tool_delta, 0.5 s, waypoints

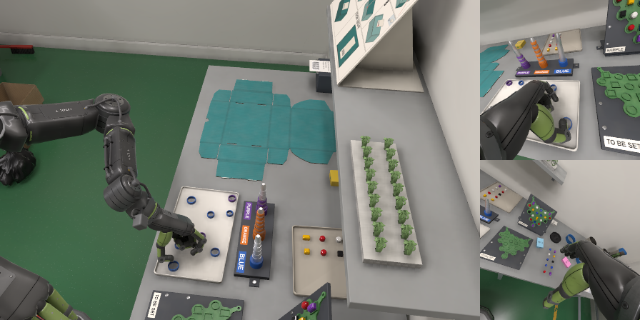R -271 579 280, 0 100 0, 95 0 -30, 96, tips 15 -12 123, 21 106 124, 4 106 125, -13 107 122, -28 104 102. L -126 887 582, 9 92 -37, -94 -5 -35, 25, tips 17 -19 106, 17 -74 107, 7 -44 74, -10 -40 66, -22 -39 59. Base. Camera 913, 1 69 72, 100 -1 0

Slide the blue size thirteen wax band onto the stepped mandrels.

R500500500500500500500 L497523516498501504501t499500500i500500500m500500500r500500500l500500499 B500500500
